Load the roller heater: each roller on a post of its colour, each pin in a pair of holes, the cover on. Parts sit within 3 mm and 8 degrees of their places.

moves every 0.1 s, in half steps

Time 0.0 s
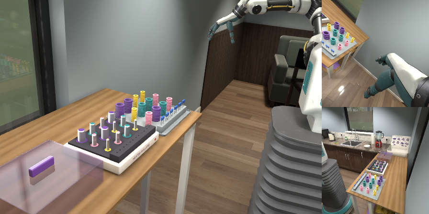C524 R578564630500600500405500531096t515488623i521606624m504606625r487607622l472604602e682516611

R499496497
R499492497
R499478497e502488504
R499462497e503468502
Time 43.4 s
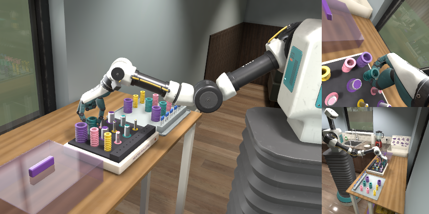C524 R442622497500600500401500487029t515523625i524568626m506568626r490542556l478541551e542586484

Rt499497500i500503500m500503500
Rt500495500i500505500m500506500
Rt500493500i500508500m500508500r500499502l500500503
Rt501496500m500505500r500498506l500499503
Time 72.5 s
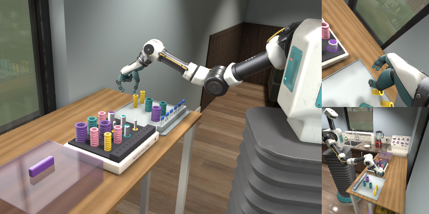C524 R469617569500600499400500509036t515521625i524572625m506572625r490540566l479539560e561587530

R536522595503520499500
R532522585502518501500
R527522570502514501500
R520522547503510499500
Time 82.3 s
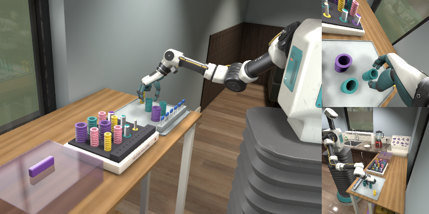C524 R492632580500600500403500477041t515520624i524575625m507575625r490540566l478540560e583587546

R502516497i500496500m500495500
Rt500504500i500496500m500495500
Rt500504500i500496500m500495500
Rt500504500i500496500m500495500
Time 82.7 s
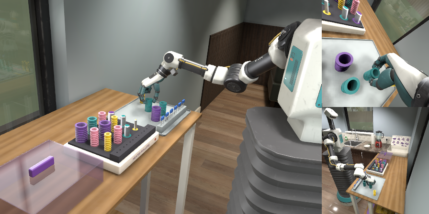C524 R492633580500600500403500478031t515524625i524571625m507570626r490540566l478540560e583587545

Rt500499500i500496500m500499500
Ri500499500
Rt500506499m500497499r500500499
Rt501512497i499498499m500495498r500500497l501500498
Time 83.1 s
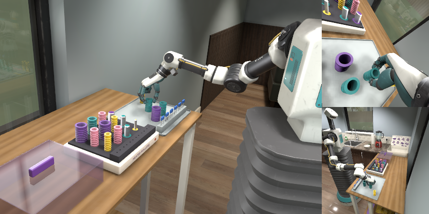C524 R492633580500600500403500478030t515524625i524570625m507569626r490540566l478540559e583587545

Rt501509499i499499500m500496499
R501494498t501508499i499497500m499495499r500500497l501500497
R502480497i500496499r500500497
R501462491t500508498m500495498r500500497l500500498
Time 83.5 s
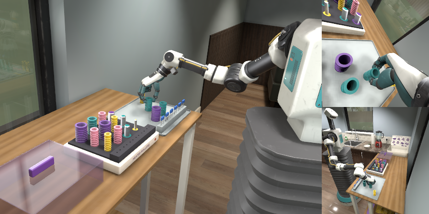C524 R492631580500600500403500477028t515526625i524570625m506568626r490540562l479540556e583587546

R495448466500498500500r500500497l500500498
R487442436500496500500m500495498r500500497l500500498
R482450410500496500500l500501498
R481462397500496500500t500509498r500501498l500501498
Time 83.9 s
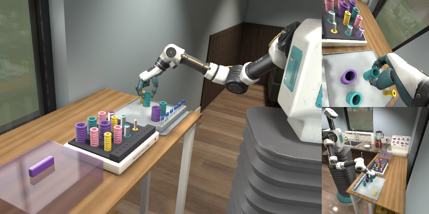C524 R489621566500600500403500475028t515526624i524569625m506568625r491540559l479540554e585589545

R479468391500494500500t500510497l500501498
R478470390500494500500t500511497i499496499m500494498r499501498l500501498
R477470392500494500500r499501499
R477470395500494500500r499501499l500501499
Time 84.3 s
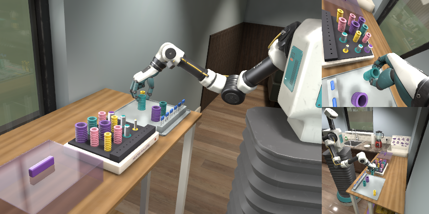C524 R485616544500600501404500471028t515526624i524569625m506568625r490541557l478542551e579596534

R478468393500494500500
R479470391500494500500
R478468393500494500500r500502499
R478470393498494499500
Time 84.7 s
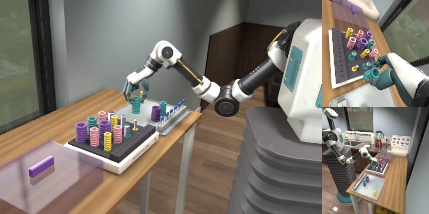C524 R480610522500600500405500467028t515526624i524569625m506568625r490543556l478542551e569602516

R479468391500494500500
R479472396500494500500
R481480404
R485492421500496500500
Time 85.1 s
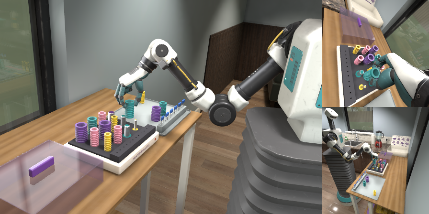C524 R475606501500600500407500464028t515526624i524569625m506568625r490543556l478542551e559602494

R492508451
R498516480
R502512497
R503502499
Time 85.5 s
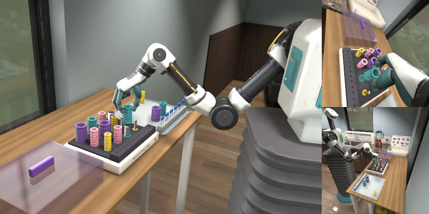C524 R474608497500600500407500463028t515526624i524569625m506568625r490543556l478542551e559602487

hold
hold
hold
hold
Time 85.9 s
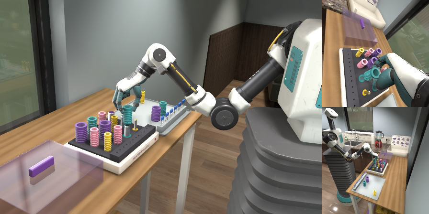C524 R474608497500600500407500463028t515526624i524569625m506568625r490543556l478542551e559602487

R501506498
R501516498
R501524498
R501528498t499510498
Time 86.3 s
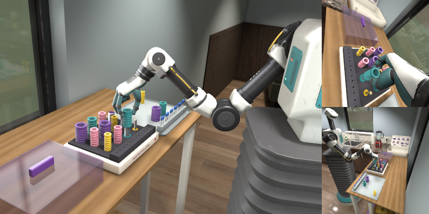C524 R474613497500600500407500463028t515526624i524569625m506568625r490543556l478542551e560603487

R501536498
R502544497
R502538497
R502526497t500508499i500497500m500495499
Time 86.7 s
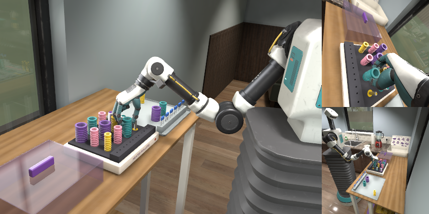C524 R474621497500600500407500463028t514526624i524569625m506568625r490543556l478542551e564606486

R501512498t500503500i500499500m500498500
R501504498t500499500i500501500m500501500
Rt500497500i500503500m500503500
Rt500495500i500506500m500505500
